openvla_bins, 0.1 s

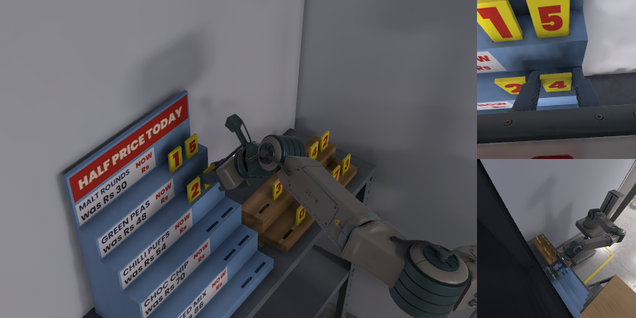R -62 30 1316, -64 17 75, 59 -52 62, 41. Camera 1121, 0 -76 -65

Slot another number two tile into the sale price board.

128 128 128 128 128 128 115
